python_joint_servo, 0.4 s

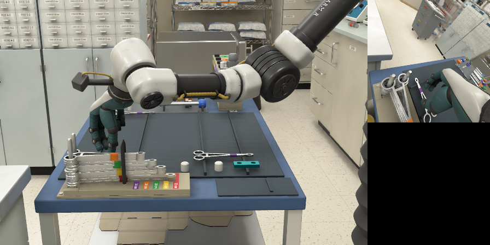R joints 26 28 70 -12 -95 84, 453 -551 70, 0 1 -100, -14 -99 -1, 24, tips 15 27 125, 24 66 125, 6 67 126, -10 40 66, -22 39 60. Torso joints 425. Base. Camera 986 246 426, -66 -69 -31, -72 69 -1
arm.servo_j([0.454, 0.481, 1.226, -0.212, -1.665, 1.471])
arm.gripper.move(0.024)
arm.move_thumb(0.015, 0.027, 0.125)
arm.move_index(0.024, 0.066, 0.125)
arm.move_middle(0.006, 0.067, 0.126)
arm.move_ring(-0.010, 0.040, 0.066)
arm.move_little(-0.022, 0.039, 0.060)
torso.move(0.425)
base.move(0.000, 0.000, 0.000)

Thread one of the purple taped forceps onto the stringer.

arm.servo_j([0.676, 0.437, 0.840, -0.278, -1.776, 1.867])
arm.gripper.move(0.025)
arm.move_thumb(0.015, 0.026, 0.124)
arm.move_middle(0.007, 0.067, 0.126)
arm.move_ring(-0.010, 0.041, 0.065)
arm.move_little(-0.021, 0.039, 0.060)
